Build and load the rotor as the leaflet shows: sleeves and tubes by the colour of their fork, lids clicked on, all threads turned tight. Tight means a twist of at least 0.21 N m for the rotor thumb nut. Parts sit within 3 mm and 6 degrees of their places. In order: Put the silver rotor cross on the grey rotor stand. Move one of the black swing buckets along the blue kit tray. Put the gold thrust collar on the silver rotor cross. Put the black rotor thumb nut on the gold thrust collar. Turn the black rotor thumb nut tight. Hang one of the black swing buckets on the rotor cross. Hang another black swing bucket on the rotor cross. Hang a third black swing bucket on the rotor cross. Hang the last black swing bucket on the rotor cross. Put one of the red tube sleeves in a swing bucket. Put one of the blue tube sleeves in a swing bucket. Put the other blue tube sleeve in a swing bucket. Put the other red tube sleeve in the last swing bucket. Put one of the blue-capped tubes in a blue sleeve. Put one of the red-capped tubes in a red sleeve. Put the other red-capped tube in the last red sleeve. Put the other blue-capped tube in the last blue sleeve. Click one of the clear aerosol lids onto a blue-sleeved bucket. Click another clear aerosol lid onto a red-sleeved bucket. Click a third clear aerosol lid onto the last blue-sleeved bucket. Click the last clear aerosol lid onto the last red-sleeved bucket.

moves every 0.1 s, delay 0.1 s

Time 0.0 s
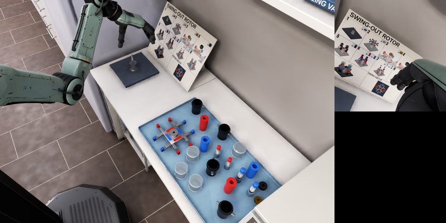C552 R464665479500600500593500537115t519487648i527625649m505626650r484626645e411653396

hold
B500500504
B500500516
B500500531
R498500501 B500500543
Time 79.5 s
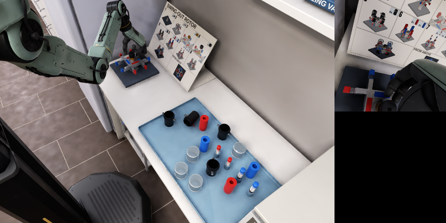C552 R452707511467594490591534524043t519525648i531587650m508587650r487550575e428656421

R499500502501462500500r500498504
R499500501500462500500
R498500501500463500500
R498500501500463501500r500500501
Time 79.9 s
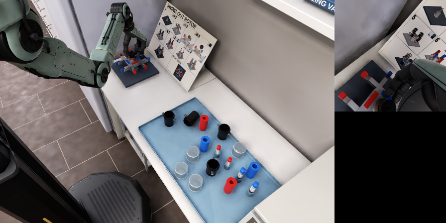C552 R452707511476594476567534566043t519525649i531587650m508587650r487548579e429658419

R498500501500462501500
R498499501501462500500
R498500500501462500500
R498500500500462500500
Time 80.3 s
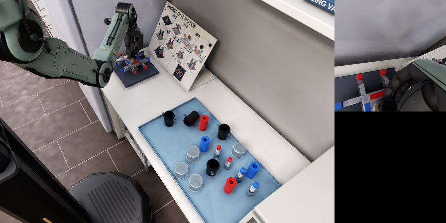C552 R452707511496594466512534593043t519525649i531587650m508587650r487548580e432657420

R498500500500462500500
R498500499500462500500
R498500498500462501500
R498499499500462501500
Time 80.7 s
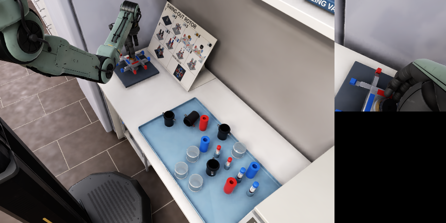C552 R452707511516594470458534584043t519525649i531587650m508587650r487548580e435653423

R498499499500462500500
R499500498500461500500
R499500498500461500500
R499500498500460500500
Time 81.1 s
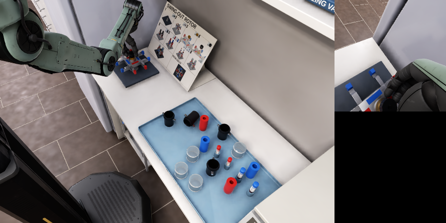C552 R452707511529594482421534551043t519525649i531587650m508587650r487548580e436650427

R499500497499460500500
R500499497499460500500
R500500498500460500500
R500500498500460500500
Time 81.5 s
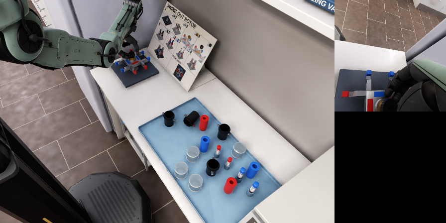C552 R452707510534594502406534495043t519525649i531587650m508587650r487548580e437644433

R501500498500460500500
R502499498500461500500
R501500498499462500500
R500500499499475500500
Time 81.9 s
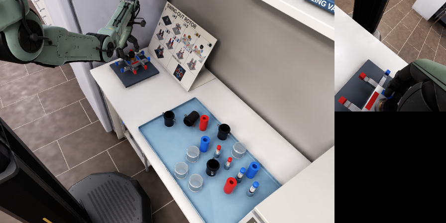C552 R452707510525594523430534437043t519525649i531587650m508587650r487548580e435641437

R500499500500491500500
hold
hold
Rt500501500m500499500
Rt500504500i500496500m500495500
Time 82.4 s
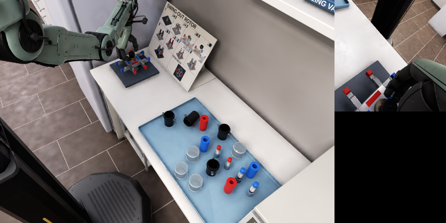C552 R452707510523594525436534431043t519525649i531587650m508587650r487548580e434640437

Rt500505500m500495500
Rt500504500i500496500m500495500
R500500500500501500500t500504500i500496500m500495500
Rt500504500i500496500m500495500
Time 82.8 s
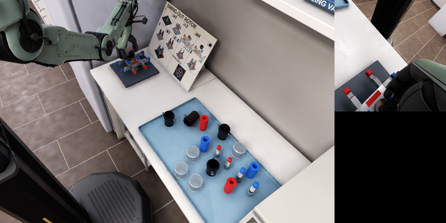C552 R452707510523594525435534432033t520530649i531583650m508581650r487548580e434640437

Rt500504500i500496500m500500499
R501500500500503500500t500504500i500496500m500501499
R500500501500518500500t500502500i500499500m500497499
R499500502500532500500t501508498i499497499m500492498r500500497
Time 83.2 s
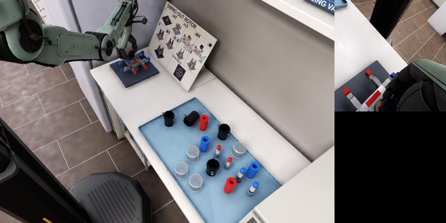C552 R452707510525594523431534436028t519533649i531579650m508581650r487548580e435640437

R499500502500538500500t502512496i499495498m500490497r500500496
R499499502500540500500t502513496i499493498
R500499502500540500500t501515496i499493498m499490497r500500496
R500499502501540500500i499493498
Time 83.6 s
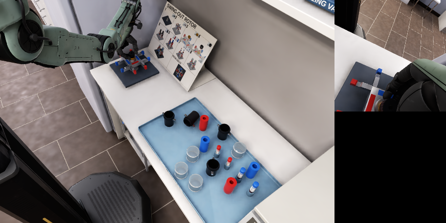C552 R451707510534594505407534485025t520535648i531579649m508579650r487548576e437643434

R500499503501540500500r500500497
R501499503501541500500t501513496m500492497r500501497
R502499503500540499500t501515496m500491497r500501497
R502499502500540499500r500501497
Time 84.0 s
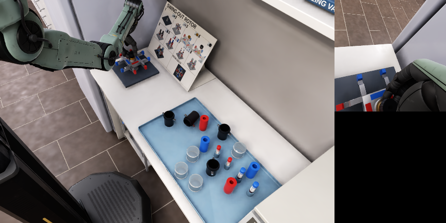C552 R451707510530594484416534542025t520535648i531579649m508579650r487549571e437648429

R502499502501539500500t500515496r500501497
R502499502501538500500
R502499502500538499500
R503499502500538499500r499502499
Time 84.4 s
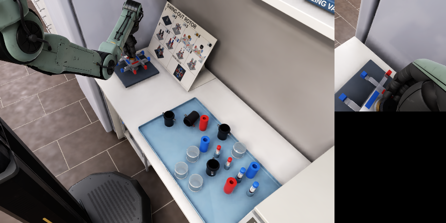C552 R452707511516594470455534582025t521535648i531579649m508578650r487550568e435654423

R503499501500538500500
R503499501500538500500
R503499501500539499500
R503499500500539499500
